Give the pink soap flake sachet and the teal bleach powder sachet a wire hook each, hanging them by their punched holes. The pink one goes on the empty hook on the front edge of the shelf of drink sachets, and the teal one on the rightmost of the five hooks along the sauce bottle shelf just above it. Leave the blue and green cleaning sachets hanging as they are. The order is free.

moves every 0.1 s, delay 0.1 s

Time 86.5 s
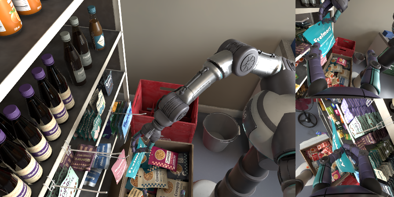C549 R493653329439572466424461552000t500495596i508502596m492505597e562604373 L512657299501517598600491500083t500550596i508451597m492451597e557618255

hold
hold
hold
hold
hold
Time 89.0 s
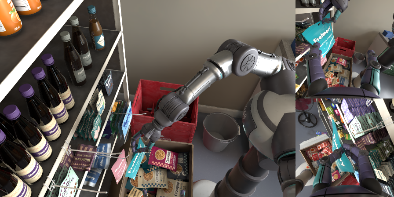C549 R493653329439572466424461552000t500496596i508502595m492505597e562604373 L512657299501517598600491500083t500550596i508451597m492451597e557618255

hold
hold
hold
hold
hold
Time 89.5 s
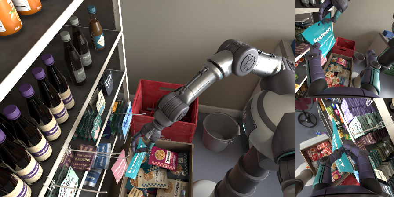C549 R493653329439572466424461552000t500496596i508502596m492505597e562604373 L512657299501517598600491500083t500550596i508451597m492451597e557618255

hold
hold
hold
hold
hold
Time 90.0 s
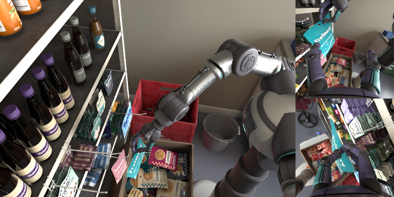C549 R493653329439572466424461552000t500495596i508502596m492505597e562604373 L512657299501517598600491500083t500550596i508451597m492451597e557618255

hold
hold
hold
hold
hold
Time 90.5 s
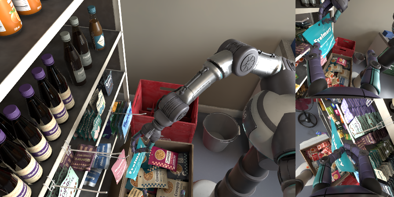C549 R493653329439572466424461552000t500495596i508503596m492505597e562604373 L512657299501517598600491500083t500550596i508451597m492451597e557618255

hold
hold
hold
hold
hold
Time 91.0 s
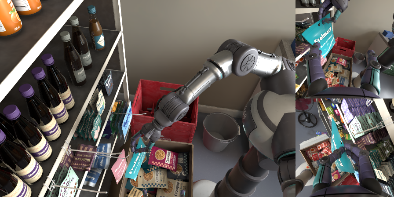C549 R493653329439572466424461552000t500495596i508505597m492505597e562604373 L512657299501517598600491500083t500550596i508451597m492451597e557618255

hold
hold
hold
hold
hold
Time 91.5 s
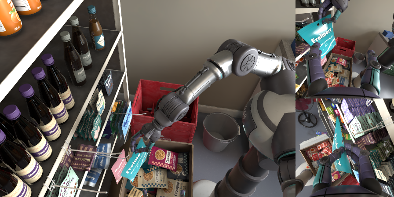C549 R493653329439572466424461552000t500495596i508505597m492505597e562604373 L512657299501517598600491500083t500550596i508451597m492451597e557618255

hold
hold
hold
hold
hold
